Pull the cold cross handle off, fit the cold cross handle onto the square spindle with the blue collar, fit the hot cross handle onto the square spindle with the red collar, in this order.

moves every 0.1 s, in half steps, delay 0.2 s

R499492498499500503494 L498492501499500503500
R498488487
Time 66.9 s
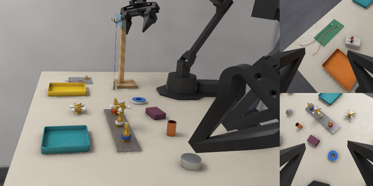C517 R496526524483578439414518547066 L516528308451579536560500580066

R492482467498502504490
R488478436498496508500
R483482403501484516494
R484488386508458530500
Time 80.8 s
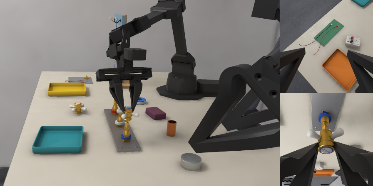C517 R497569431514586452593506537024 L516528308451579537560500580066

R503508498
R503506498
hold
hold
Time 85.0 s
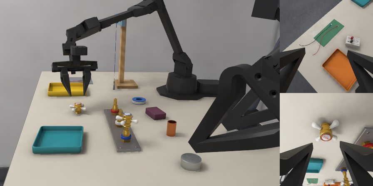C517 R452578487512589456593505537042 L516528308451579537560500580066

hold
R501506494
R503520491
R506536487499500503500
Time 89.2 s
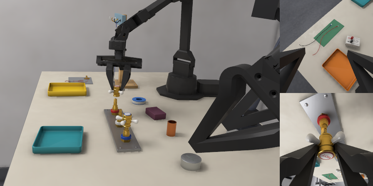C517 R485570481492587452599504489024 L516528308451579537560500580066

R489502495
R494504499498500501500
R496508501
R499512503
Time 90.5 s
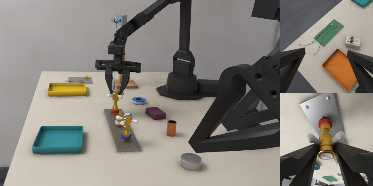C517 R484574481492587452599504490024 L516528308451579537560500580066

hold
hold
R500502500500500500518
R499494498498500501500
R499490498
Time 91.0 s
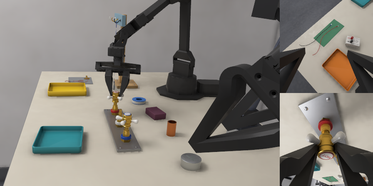C517 R484576481491587452599504489024 L516528308451579537560500580066

R499488498497500502500
hold
hold
hold
R496462498495500503500
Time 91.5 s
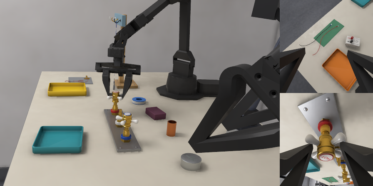C517 R484576481492588452599504489042 L516528308451579537560500580066

R495434496493500504500
R499402498
R500368500
R517352515
R533350528494500509500
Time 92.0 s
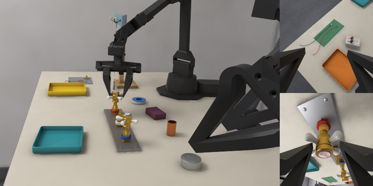C517 R485573481493588453599502490042 L516528308451579537560500580066

R541374535
R538404535496500508500
R528436524
hold
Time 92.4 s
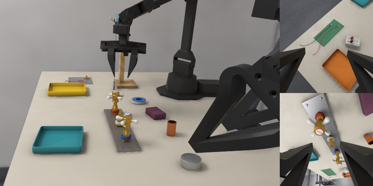C517 R488558484493588453599502489042 L516528308451579537560500580066

hold
R508480504497498502500
hold
hold
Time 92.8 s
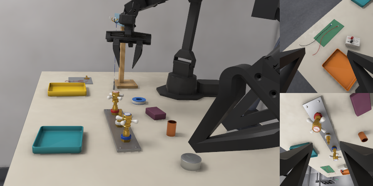C517 R491551488491587452599504489042 L516528308451579537560500580066

hold
hold
hold
hold
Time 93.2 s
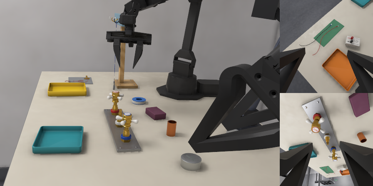C517 R492551488492588453599504490042 L516528308451579537560500580066

hold
hold
hold
hold
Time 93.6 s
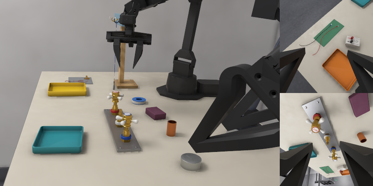C517 R492551488492588453599504490042 L516528308451579537560500580066

hold
hold
hold
hold
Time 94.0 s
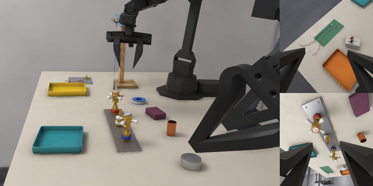C517 R492551488492588453599504490042 L516528308451579537560500580066

done
